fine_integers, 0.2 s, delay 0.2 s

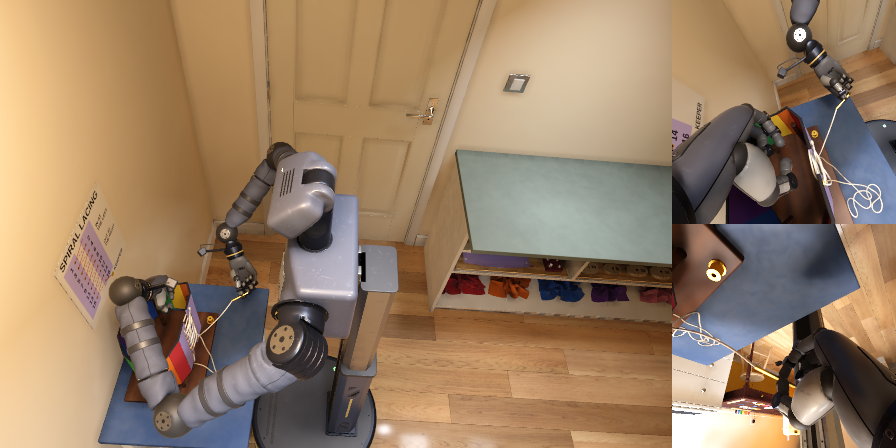R 271 -143 155, -30 95 -7, -27 -16 -95, 0, tips 18 36 106, 20 50 108, 7 44 68, -10 41 60, -22 40 54. L 437 -4 345, -27 13 -95, -14 98 17, 7, tips 17 -32 107, 18 -63 108, 6 -44 74, -10 -40 66, -22 -39 60. Base. Camera 46 649 1600, -4 -61 -79, -100 -3 7
27090,-14303,15469,-16645,48,4663,0,1795,3551,10619,2000,4976,10795,657,4385,6779,-963,4113,5968,-2159,4035,5436,43743,-414,34522,2346,-28622,-2222,657,1706,-3158,10672,1781,-6256,10841,612,-4374,7374,-971,-4009,6581,-2155,-3869,5985,0,0,0

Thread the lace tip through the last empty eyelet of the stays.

27087,-14317,15470,-16646,48,4662,0,1800,3759,10523,2031,4682,10599,659,4385,6789,-971,4109,5963,-2130,4037,5452,43720,-453,34534,2337,-28627,-2226,7040,1880,469,12447,1837,-10185,12493,417,-8495,12404,-1270,-6698,11759,-2232,-4865,9815,-10,-4,0
